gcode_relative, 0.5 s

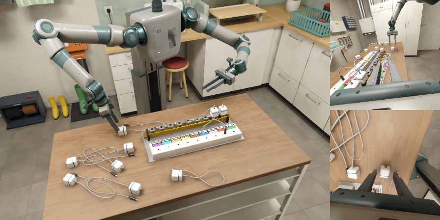R 281 -509 71, 13 23 -97, -88 48 0, 60. L 469 8 170, -15 -96 -24, -99 16 0, 26. Base. Camera 1255 -900 949, -63 47 -62, 63 77 -5

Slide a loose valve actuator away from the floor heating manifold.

T1 G91 G1 X4.7 Y8.8 Z-28.0 A0.0 B0.1 C-0.5 S60.0
